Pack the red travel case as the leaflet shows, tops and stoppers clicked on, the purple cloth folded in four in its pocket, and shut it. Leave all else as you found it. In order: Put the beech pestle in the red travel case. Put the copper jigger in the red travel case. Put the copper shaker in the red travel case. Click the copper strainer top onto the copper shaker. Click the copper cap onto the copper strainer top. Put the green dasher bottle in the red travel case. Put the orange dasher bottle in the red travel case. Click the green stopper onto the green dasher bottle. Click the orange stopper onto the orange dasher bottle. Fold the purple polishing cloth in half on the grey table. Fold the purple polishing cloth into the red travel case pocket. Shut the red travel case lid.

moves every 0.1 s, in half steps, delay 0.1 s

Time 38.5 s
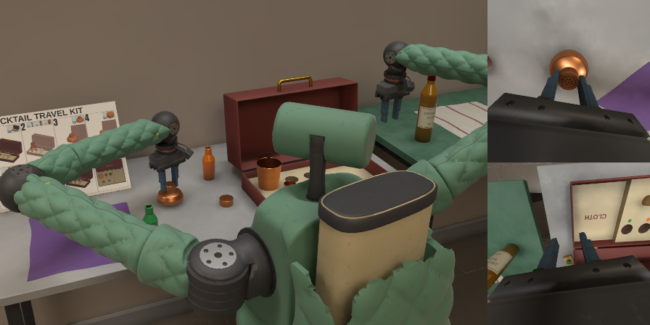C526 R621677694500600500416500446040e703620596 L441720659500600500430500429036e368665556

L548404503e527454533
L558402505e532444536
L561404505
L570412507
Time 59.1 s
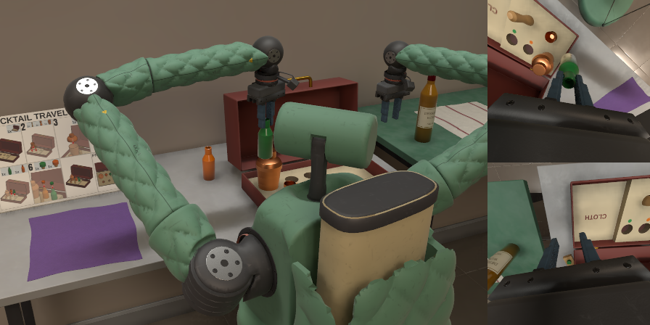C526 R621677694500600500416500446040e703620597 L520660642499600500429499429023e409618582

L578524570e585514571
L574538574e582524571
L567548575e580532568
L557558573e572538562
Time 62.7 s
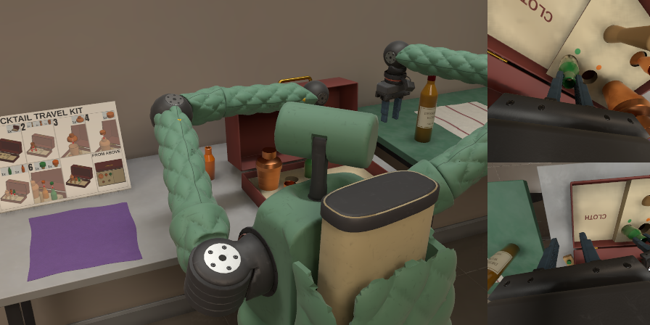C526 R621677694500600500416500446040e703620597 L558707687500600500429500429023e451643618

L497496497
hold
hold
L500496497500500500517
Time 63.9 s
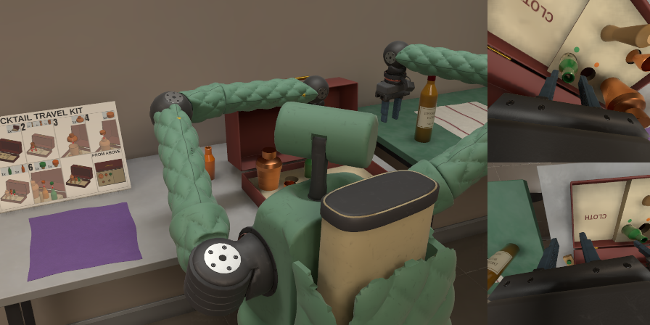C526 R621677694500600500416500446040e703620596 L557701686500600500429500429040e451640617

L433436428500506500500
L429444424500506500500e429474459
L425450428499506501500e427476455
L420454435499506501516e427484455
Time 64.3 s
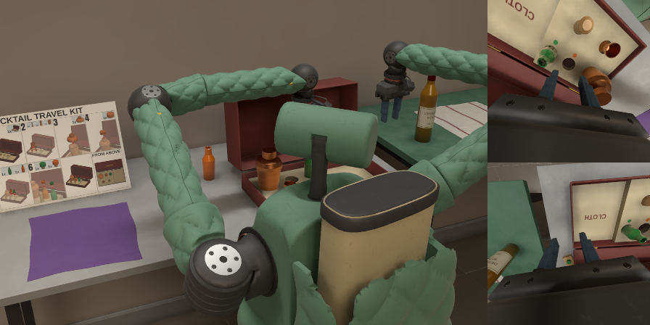C526 R621677693500600500416500446040e703620596 L545689674500600501427500432040e436633609

L408460448499506501500e422492452
L400468460499506499500e420504453
L391478477499506499500e422514455
L386486489497506500500e426520456
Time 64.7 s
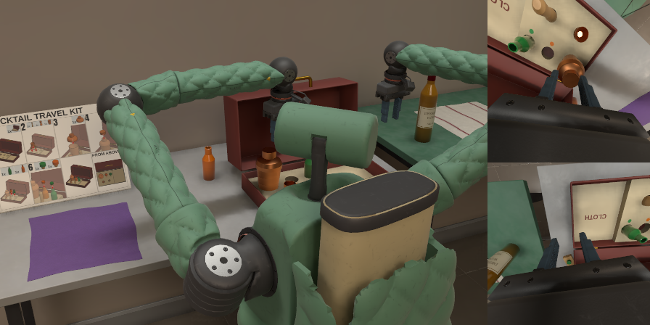C526 R621677694500600500416500446040e703620596 L527681663500600501424500435040e419629597

L384494502499506501500e434522460
L388496506499506501500e441524461
L386496511500506500500e443524460
L385496512500506500500
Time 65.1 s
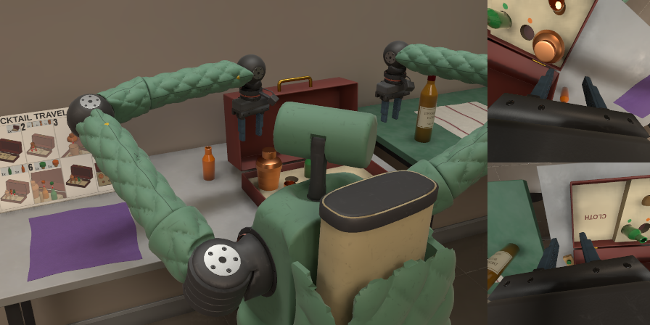C526 R621677694500600500416500446040e703620596 L504679663500600500421500438056e403633587

L387498512501506501500
L388502519501508501500
L404512537500508500500
L417524561499508501500e494534511
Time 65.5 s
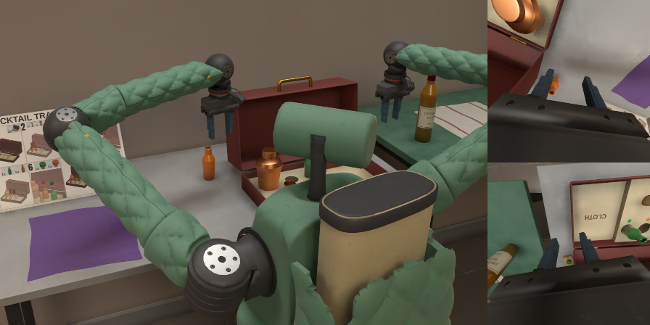C526 R621677694500600500416500446040e703620596 L480680667500600500418500442056e391638578

L455536578499508501500e521528538
L484542593501506501500
L503548596501506501500
L511552590501506501500
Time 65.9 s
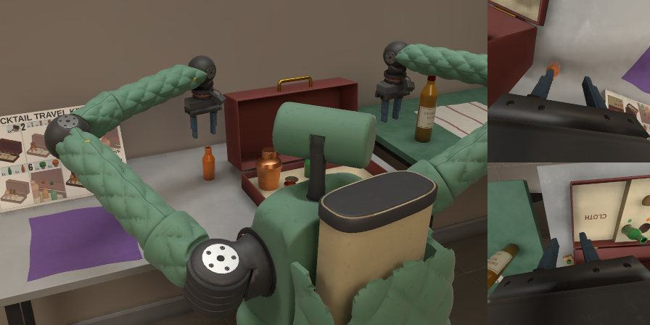C526 R621677694500600500416500446040e703620596 L469687683500600499415500447056e393644583

L509552564
L507548534503502500500
L502528511
hold
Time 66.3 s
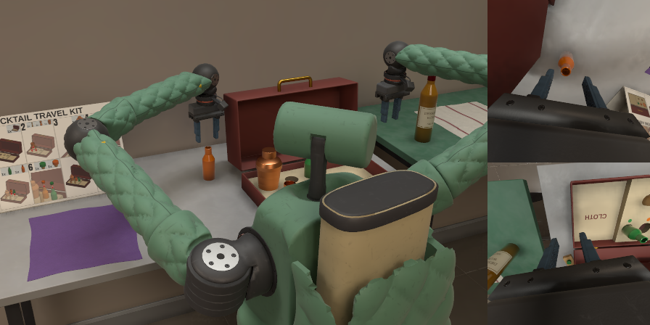C526 R621678694500600500416500446040e703620596 L470698697500600499414499449056e400650592

hold
hold
hold
hold
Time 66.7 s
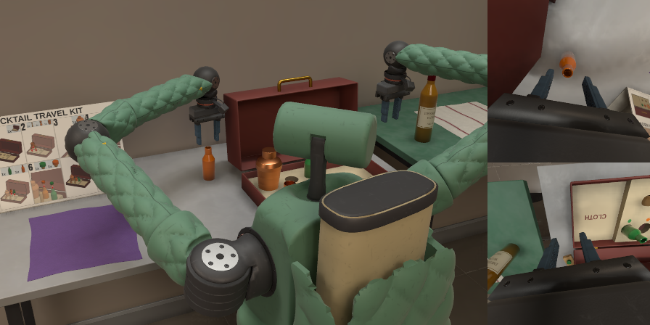C526 R621677694500600500416500446040e703620596 L471699697500600500414500449056e400651592

L499518499
L499540501
L499552501
L500544500
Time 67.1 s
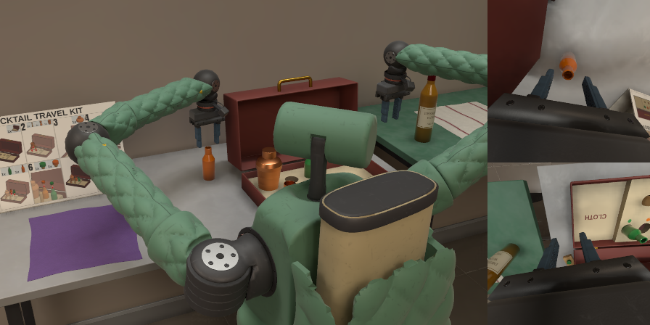C526 R621677694500600500416500446040e703620596 L470704698500600500414500449056e400654593

L500526497
L500508497
hold
L500496497501502499460
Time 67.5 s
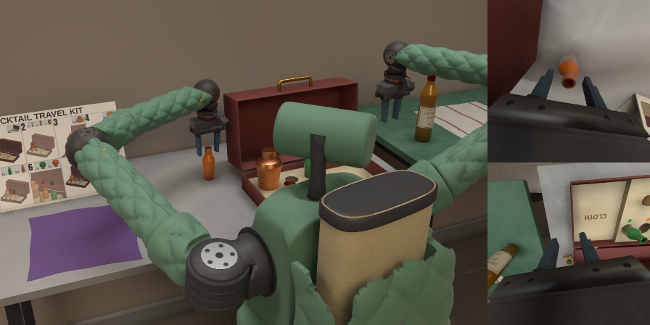C526 R621677694500600500416500446040e703620596 L470710698500600500414500449056e399657593

L500496497501502499460
L500496497500500500460
L500496497500500500460
L500496497500500500472
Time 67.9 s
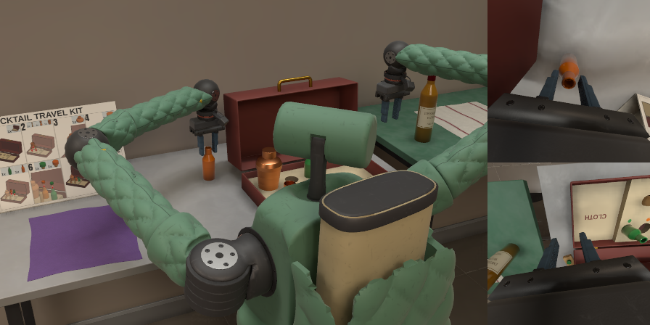C526 R621677694500600500416500446040e703620596 L470710698500600500413500450028e399657593

hold
hold
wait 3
L499464496e511480503
L499428493500498500500e514464501
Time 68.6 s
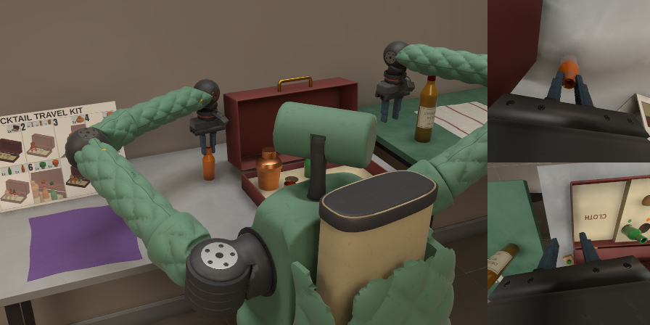C526 R621677694500600500416500446040e703620596 L471710698500600500413500450023e399657593

L498396486500494500500
L496388477500490500500
L492382473500486500500
L490386471500486500500
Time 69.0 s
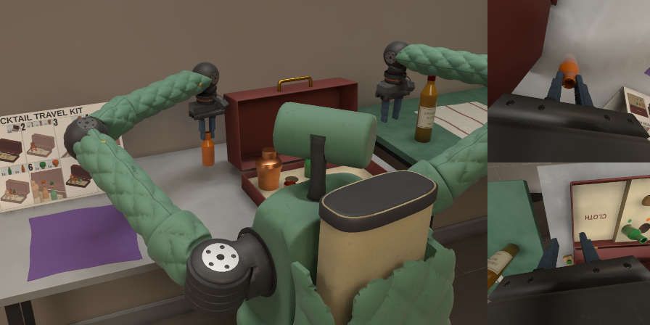C526 R621677694500600500416500446040e703620596 L470692696500600500415500447023e400648591

L492384473500486500500e512444487
L494384473500486500500e515444487
L496384471500488500500e518446487
L496388471500488500500e519450488
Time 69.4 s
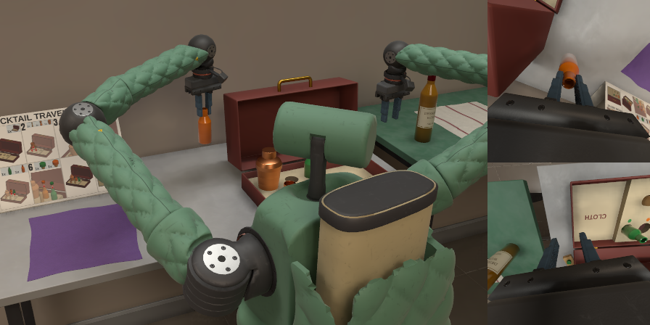C526 R621677694500600500416500446040e703620596 L469669691500600500421500438023e400635586

L507388469500486500500
L525392465500484500500e536428486
L553412463500482500500e549418486
L579432462501482501500e551434497
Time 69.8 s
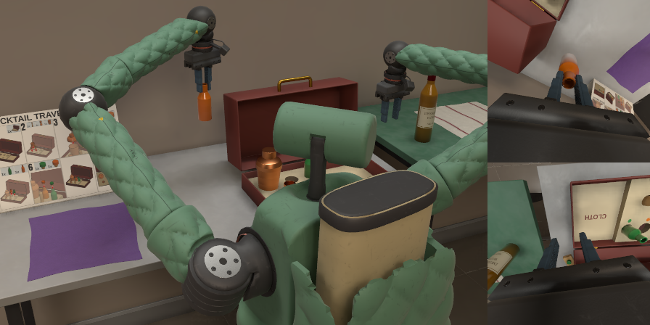C526 R621677694500600500416500446040e703620596 L470647685500600500428500431023e404622581

L598460463501484501500e549458513
L604482466500486500500e548474521
L611496468499486499500e552478526
L611498468499486499500e557480527
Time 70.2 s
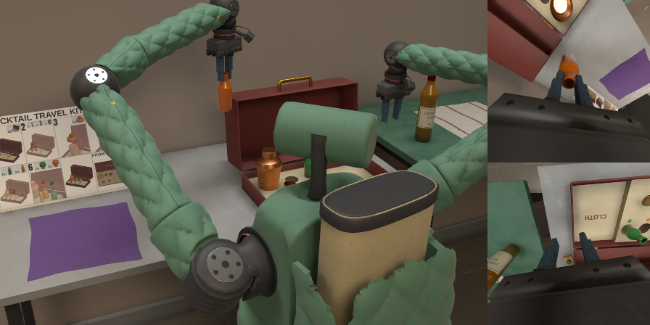C526 R621677694500600500416500446040e703620596 L489638678499600500436500423023e413611580

L612496467500488500500e559478527
L611496468501488499500e561480529
L611500468501486499500e564482529
L611510471500484500500e568486531
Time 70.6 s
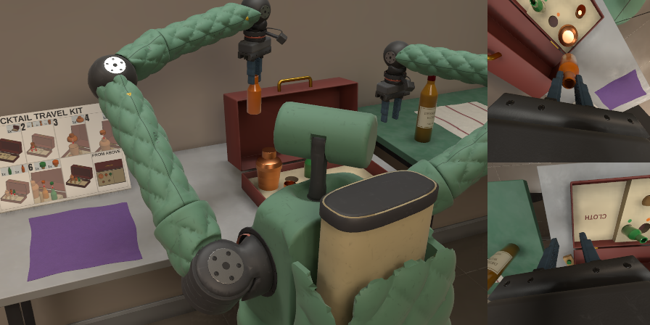C526 R621677694500600500416500446040e703620596 L512638672500600500444500417023e424605584

L603532480500484500500e565496536
L591554491500484500500e559506539
L562580503501484499500e542520541
L537596515501484499500e526534541
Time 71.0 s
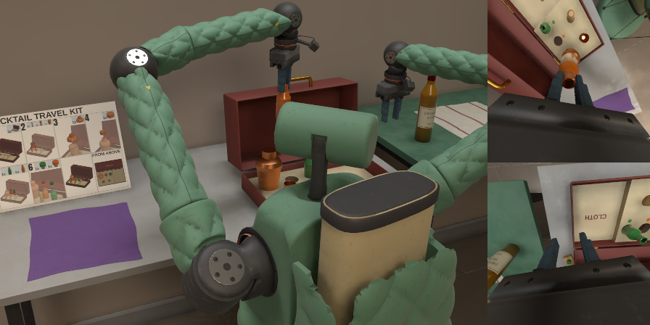C526 R621677694500600500416500446040e703620597 L534644668499600500454500411023e436602589

L519604521500484497500e511556552
L510606523499486499500e507564553
L506608527500488500500
L508610527501488501500
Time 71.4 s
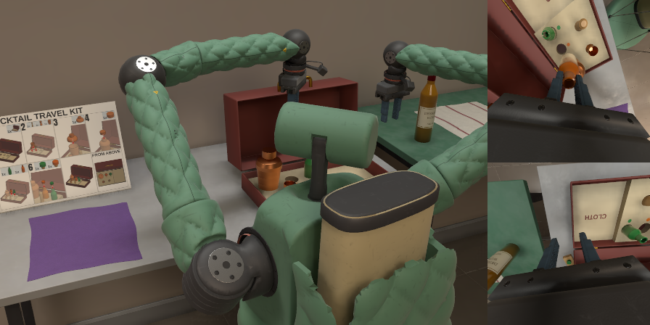C526 R621677694500600500416500446040e703620597 L539666672500600500464500407023e437611596

L509608525501486499500
L506606522501486499500e515550538
L502590514
L501570507
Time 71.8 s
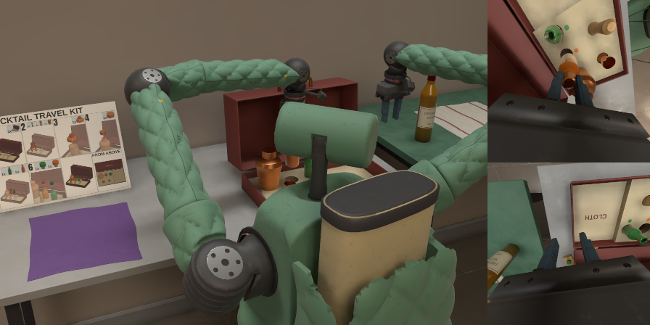C526 R621677694500600500416500446040e703620596 L541689678500600500473500404023e439621604

L499538501
L499510499500498500500
hold
hold
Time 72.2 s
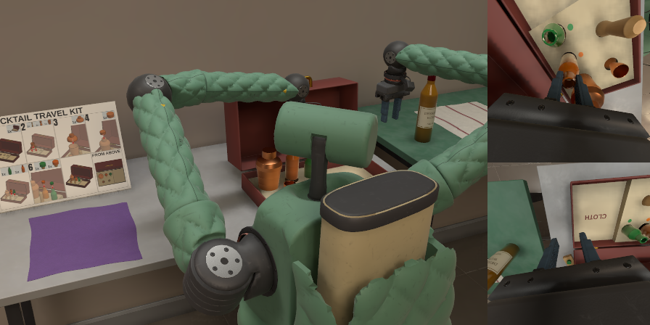C526 R621677694500600500416500446040e703620596 L541699680500600500474500403023e439625606

hold
hold
L500498497
L499502496500502500500
L499506496
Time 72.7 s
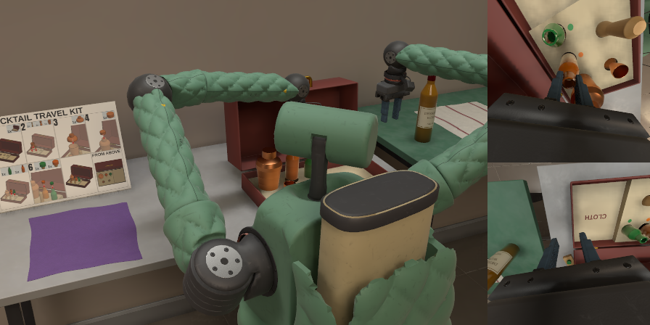C526 R621677694500600500416500446040e703620596 L541699680500600500475500403023e439625606

L500506497
L500506497
L500508497
L497508497
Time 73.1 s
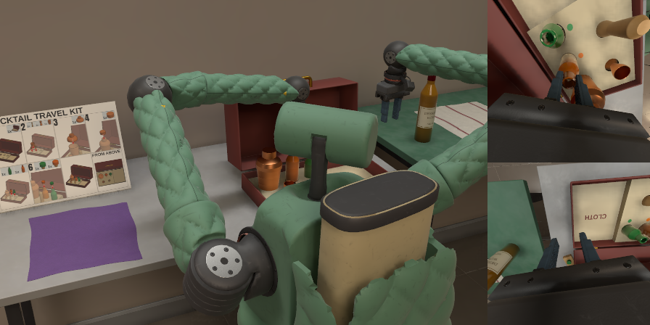C526 R621677694500600500416500446040e703620596 L541702679500600500474500403023e439626607

L497508497
L500506497
L500508497
L500508497
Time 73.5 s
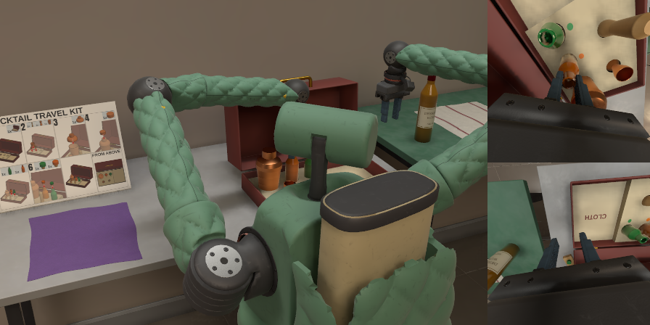C526 R621677694500600500416500446040e703620596 L541704680500600500474500403023e439627607

L499508496
L500506497
L500506497
L500508497
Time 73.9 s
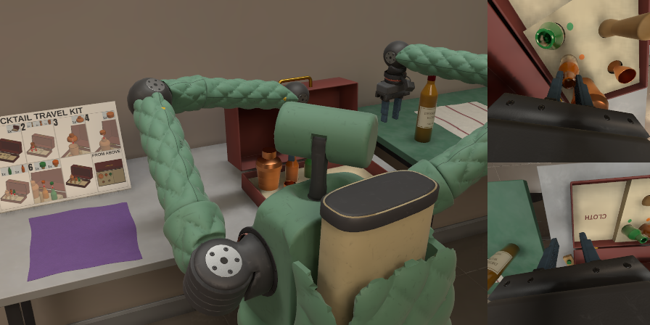C526 R621677694500600500416500446040e703620596 L541706680500600500474500403023e439628608

L500508497
L500504497
hold
hold
L500496497
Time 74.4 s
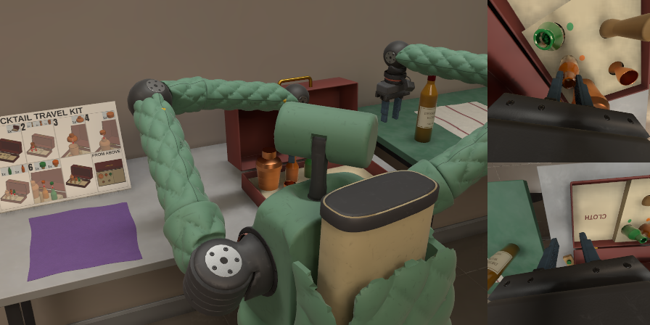C526 R621677694500600500416500446040e703620596 L541708679500600500474500403023e439629608

hold
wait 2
R484486503500486500500 L499498499500500500517
R471476513500470500500 L499492499
R462472518500462500500 L497466497
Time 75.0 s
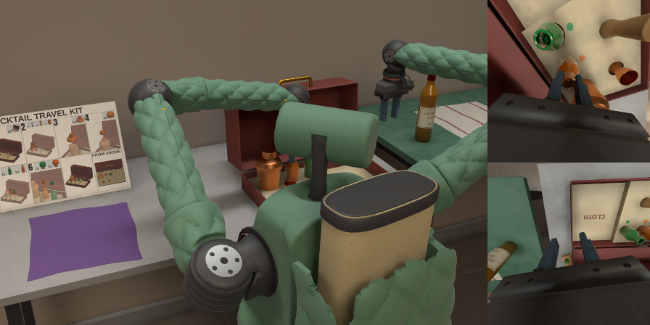C526 R619676694500600500419500441040e703621598 L541708679500600500474500403029e439629608

R462472518500462500500 L495436494
R461470516500462500500 L481412482501494499500
R462468515501462499500 L466402468501488499500e476456465
R459470518501460499500 L451400458500486500500e468450456
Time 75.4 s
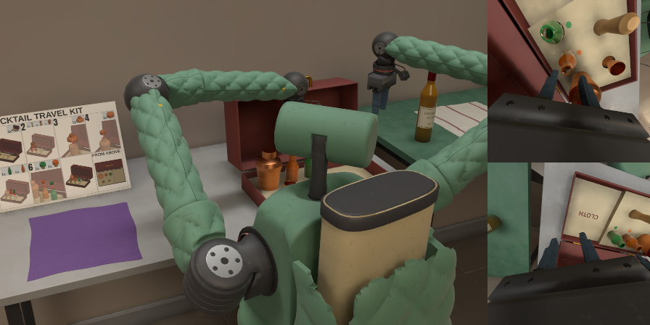C526 R612671699500600500438500421040e701625608 L539695678500600500477500403040e437625605

R461470516501462501500 L443412454500486500500
R462472518501462501500 L434432447500484500500
R462472518500462500500 L421450436500484500500
R464472516500464500500 L413474430499484501500e431484438
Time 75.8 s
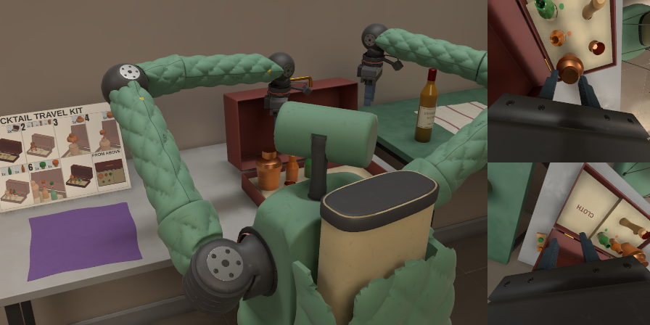C526 R604665703500600500463500407040e697626618 L527679668500600501487501401040e427614593

R467474514500468500500 L409486428499484501500e427488434
R481484506500480500500 L412496429500486500500e429496435
R493492501 L415496429500486500500e429502435
L424498436500488500500e440504441
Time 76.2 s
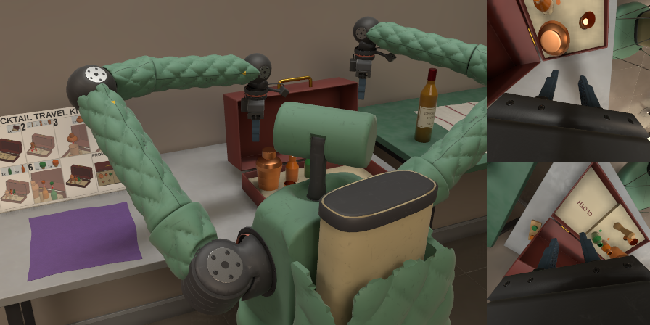C526 R598662706500600500481500402040e693623623 L508676654500600501498501400040e411610578

L445498453499490501500
L468498473
hold
hold
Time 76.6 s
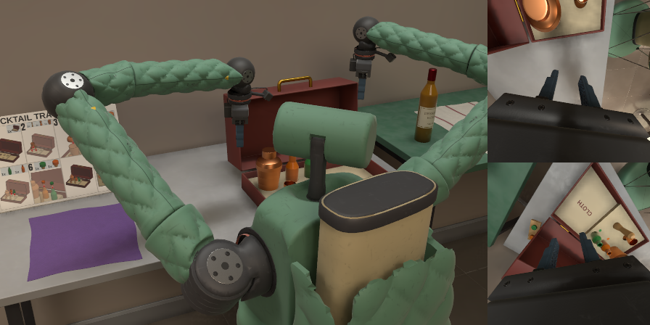C526 R598661706500600500481500402040e693623623 L498676646500600501504501400040e400610566

hold
B500499499
B500493489
B500482474
